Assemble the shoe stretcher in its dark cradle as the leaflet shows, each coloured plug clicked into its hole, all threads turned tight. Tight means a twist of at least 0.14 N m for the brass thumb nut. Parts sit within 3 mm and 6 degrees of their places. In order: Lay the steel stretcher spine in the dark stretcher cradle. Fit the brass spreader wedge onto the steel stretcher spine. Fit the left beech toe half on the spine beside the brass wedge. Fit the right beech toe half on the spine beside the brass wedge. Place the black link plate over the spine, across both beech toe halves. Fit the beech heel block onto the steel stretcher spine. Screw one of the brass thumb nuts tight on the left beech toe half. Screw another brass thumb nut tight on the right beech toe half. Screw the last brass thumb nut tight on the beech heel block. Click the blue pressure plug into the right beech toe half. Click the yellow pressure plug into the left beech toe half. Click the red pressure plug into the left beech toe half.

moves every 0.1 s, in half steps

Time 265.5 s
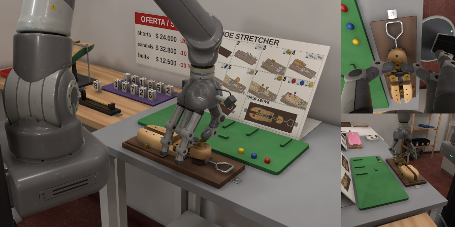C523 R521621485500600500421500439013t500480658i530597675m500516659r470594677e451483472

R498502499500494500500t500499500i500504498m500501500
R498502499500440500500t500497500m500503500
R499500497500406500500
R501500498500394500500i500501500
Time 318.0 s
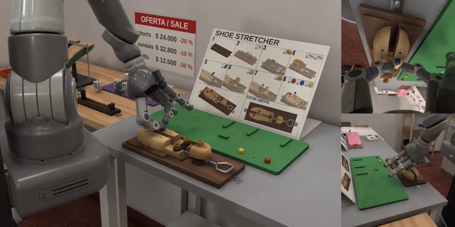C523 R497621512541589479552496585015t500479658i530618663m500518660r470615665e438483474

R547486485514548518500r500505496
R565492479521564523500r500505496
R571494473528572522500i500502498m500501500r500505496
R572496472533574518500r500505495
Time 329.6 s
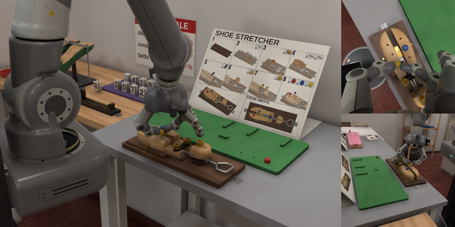C523 R497621500493592538594494533008t500482658i530602673m500514661r470601673e454476445

hold
hold
hold
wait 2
R499504497
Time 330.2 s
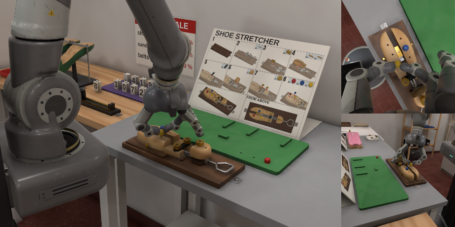C523 R496621500493592538594494533008t500482658i530602673m500514661r470601673e454476445

R499506497
R500508500
R502508501
R502508501
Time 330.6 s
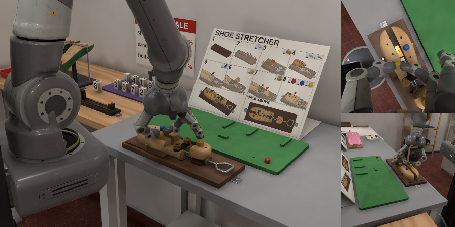C523 R496623500493592538594494534008t500482658i530602673m500514661r470601673e456476446

R500508500
R500510500
R500510500t500504498m500494497
R500498500i500497501m500493497r500497501
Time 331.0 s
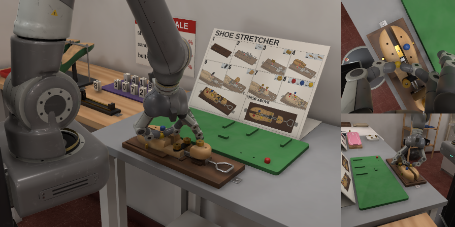C523 R496624500493592538594494533009t500483658i530602673m500514660r470601673e457476447

Rt500505498i500495502r500496502
Rt500505497r500495502
Ri500496502m500492496r500496502
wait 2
Rt500504498m500495497
R500502500t500503498i500501500m500496498r500501500
Rt500501499i500501500m500499499
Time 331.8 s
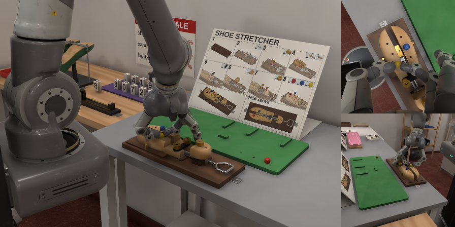C523 R496624500493592538594494533008t500483658i530595676m500514661r470596676e457476446

Rt500499500m500501500r500500499
Rt500497500i500499500m500502500r500499500
Rt500496500m500504500
hold
Rt500498500
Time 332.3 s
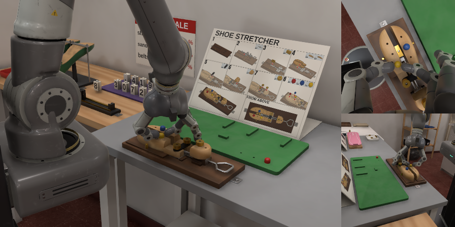C523 R496624500493592538594494533016t500479658i530595676m500518661r470596676e457476446

hold
R500498500
R503484499
R509472496500504500500i500510495r500510495
R535474489497522501500t500501500i500519489r500516491
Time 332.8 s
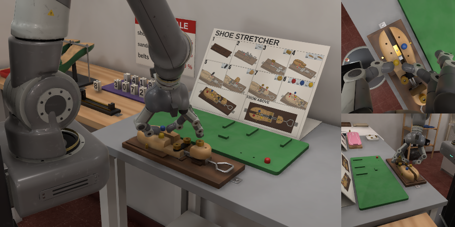C523 R498620499494592538595494530016t500479658i530599674m500518661r470600674e454476444

R565484482496538500500i500520488r500517490
R589492478494550501500i500518488r500516489
R601496473494556501500t500499500i500513491m500501500r500513491
R607498472494558501500t500499500r500510493
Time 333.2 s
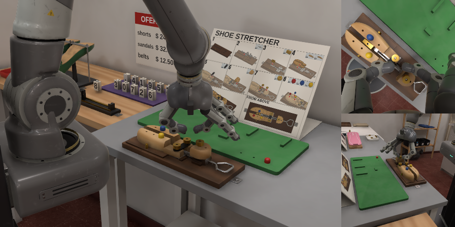C523 R518618494507594534600496492016t500479658i530622660m500519661r470619661e456476445

R607500472494560501500i500504496r500507494
R606500474493560503500
R607500472493560503500i500501499
R607502472494560501500i500505496r500505496
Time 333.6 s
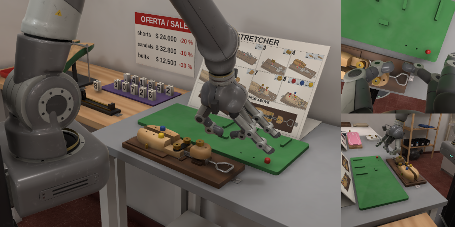C523 R542618488517596524586498449017t500479658i530620661m500519661r470620661e465479451

R606504474496558502500i500505496r500505496
R596508477496554502500
R583514481496546502500
R555516487499530502500
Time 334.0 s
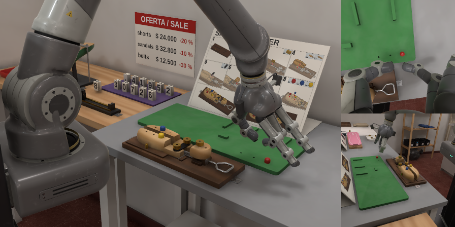C523 R562621484521597515561499421017t500479658i530624658m500519661r470624657e475485462

R531516491500516500500
R513508494499508497500
hold
hold
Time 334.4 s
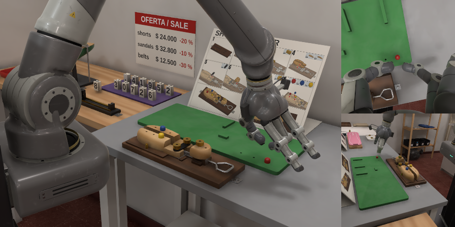C523 R565622483522597513557498418017t500479658i530623658m500519661r470625657e478488465

hold
R502506501
R505514503
R510528504
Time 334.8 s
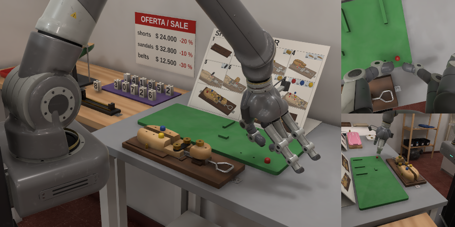C523 R565624483523596513557498418017t500479658i530623658m500519661r470625657e479488465

R511538505
R508540503
R502536501
R500526500500500500500
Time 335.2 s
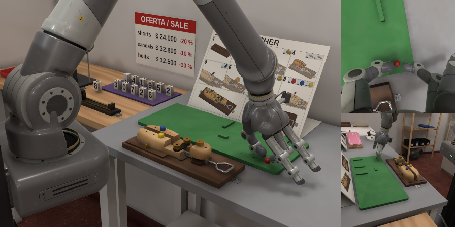C523 R567633484522597513557498418017t500479658i530623658m500519661r470625657e485492468

R500516500t500504500m500495499
R500508500t500505500m500494499
hold
Rt500499500m500495500
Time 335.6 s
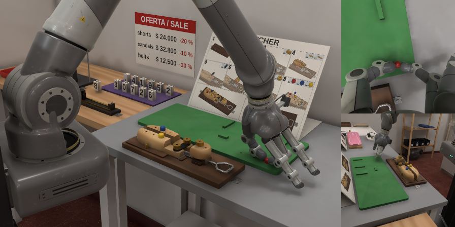C523 R567634484522597513557498418010t500482658i530623658m500515660r470625657e486493468

Rt500500499m500499499
Rt500502498i500499501m500495497r500498502
R500502500t500505497i500495504m500493495r500494505
Rt500506497i500491507m500492496r500492507
Ri500491507r500492506
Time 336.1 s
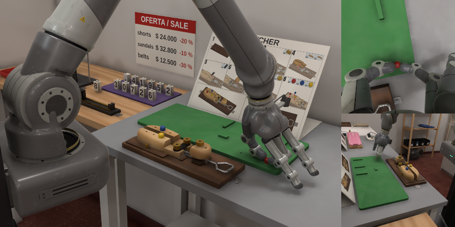C523 R567635484522597513557498418009t500481657i530619662m500514659r470620661e487493468

R500498500i500492506r500492506
R500488500i500492505r500492506
R500472500t500506497i500492505m500491496r500492505
R499444502i500492505r500492505
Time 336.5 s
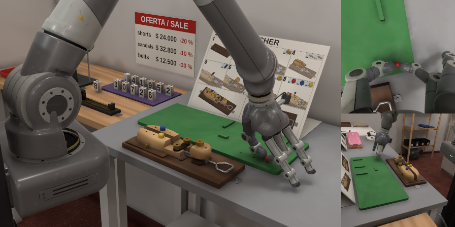C523 R567632484522597513557498418009t500482658i530608669m500514660r470611668e485492467

R491422504i500492505r500493504
R461422513i500492504r500493504
R429436524r500493504
R406464531
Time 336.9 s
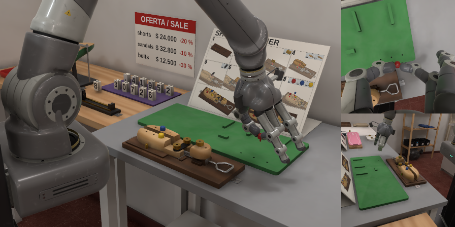C523 R559616486523596514557498418009t500482658i530599674m500514660r470602673e470484463

R393488535i500496502r500496502
R391500536
R389500535
R389500535i500498501r500498501
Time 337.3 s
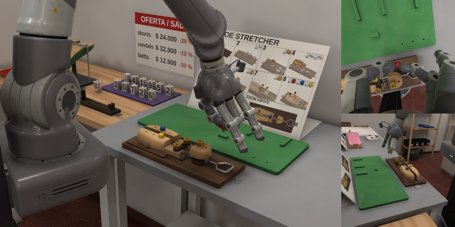C523 R535614494523596513557498418009t500482658i530596676m500514660r470598675e455478456

R390500537
R390502537
R391502536499502502500
R391502536
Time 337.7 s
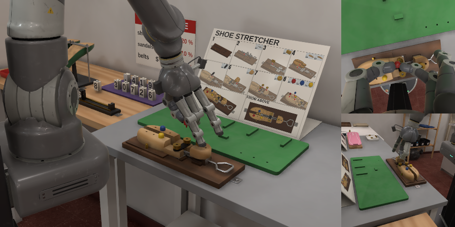C523 R510614502523596513557498418009t500482658i530595676m500514660r470597676e446475446

R393504535
R404514530
R419524525
R445526517
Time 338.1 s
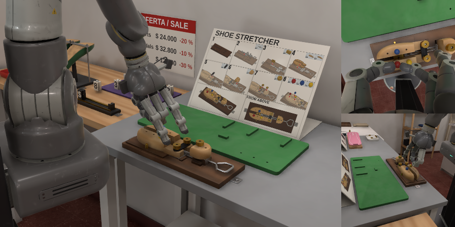C523 R489617508523596512556497417009t500482658i530595676m500514660r470597676e444475444

R470520510
R486512503
hold
hold
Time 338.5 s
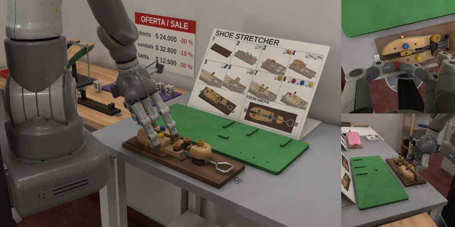C523 R485620509523597512556498417009t500482658i530595676m500514660r470597676e443475447

hold
R501500498
R502500497
R502504497
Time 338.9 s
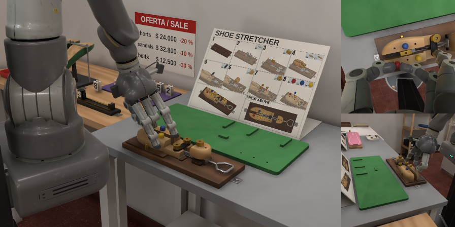C523 R485620509522597513556498417009t500482658i530595676m500514660r470597676e443475447

R503508499
R502510501
R499508502
R500508500
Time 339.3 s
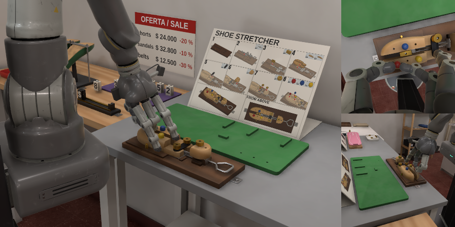C523 R485622509522597513556498417009t500482658i530595676m500514660r470597676e443475449

R502510501
R502510501
R499510502
R500506500
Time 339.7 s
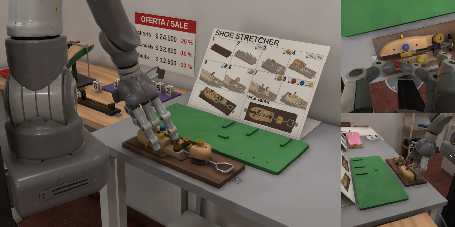C523 R486624509522597513556498417009t500482657i530595676m500514660r470597676e442476452

R500500500
hold
hold
hold
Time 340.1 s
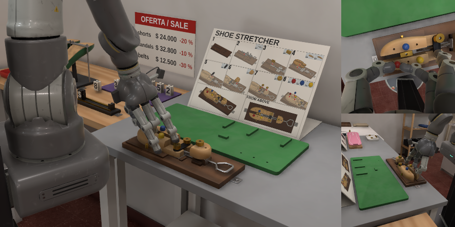C523 R486624509522597513556498417009t500482658i530595676m500514660r470597676e442476452

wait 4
R502500501
Rt500506497i500501499
Rt500502499i500501500m500497498
Rt500499500i500500501m500501500
Rt500498500i500499500m500502500
Rt500497500i500499500m500503500
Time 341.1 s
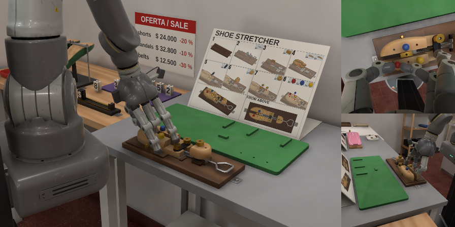C523 R486624509522597513556498417011t500481658i530595677m500515660r470597676e442476452

Rt500497500
R500502500t500498500
Rt500499500
R500498500t500501500
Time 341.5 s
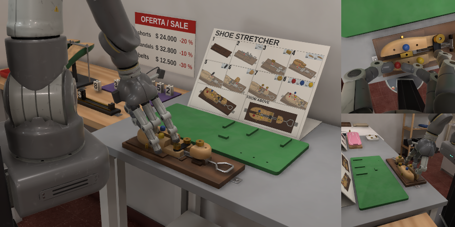C523 R486624509523597512556498417015t500479658i530595676m500517660r470597676e442476452

R500490500
R500480500i500507497m500501500r500507497
R500466500i500517491r500516491
R503454499t500496500i500519489m500505500r500520487
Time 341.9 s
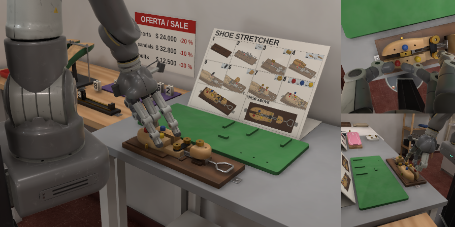C523 R486618510522597513556498417015t500480658i530605671m500517660r470607671e443475446

R504442498499498502500t500488501i500516489m500513500r500516489
R509438494499496502500t500482503i500513491m500521506r500513490
R520440491499492502500t500481509i500511491m500519509r500509493
R530444486498488503500t500487508m500513508
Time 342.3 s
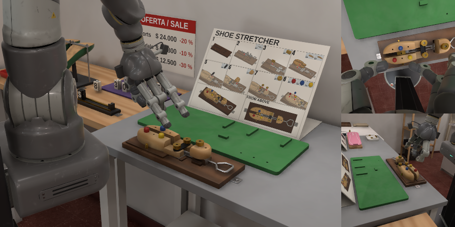C523 R489605508521597514560498420052t500463663i530621660m500538667r470622659e445474431

R540450480500486504500r500503497
R543456477500484504500i500502498
R541462479498482503500t500499501r500503497
R538468481498484503500t500499500i500501499r500504496e511504474
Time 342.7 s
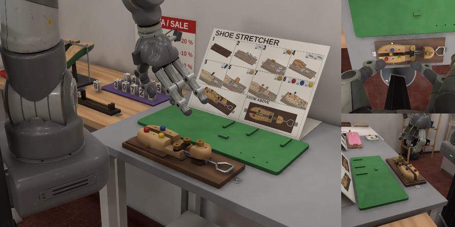C523 R498596503516598516570500429060t500458668i530624657m500541669r470622660e447475420

R529478487498490503500t500500499e512504481
R517486492499494502500e507502493
hold
hold
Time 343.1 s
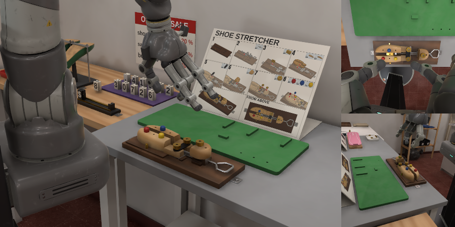C523 R501593502514598516573501432059t500458666i530624657m500541669r470622660e448476417

Rt500499500
hold
hold
hold
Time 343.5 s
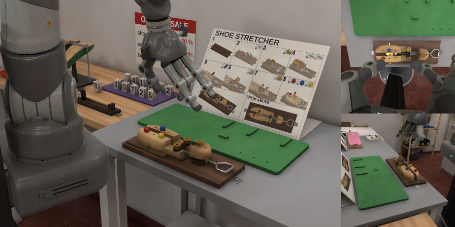C523 R501593502514598516573501431060t500457667i530624657m500541669r470622660e448476417

hold
hold
hold
hold
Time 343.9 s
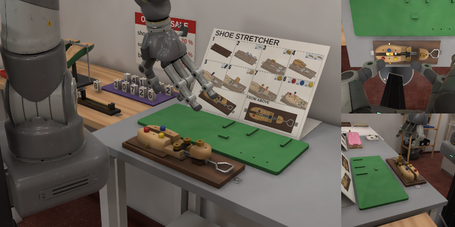C523 R501593502514598516573501431060t500457667i530624657m500541669r470622660e448476417

done
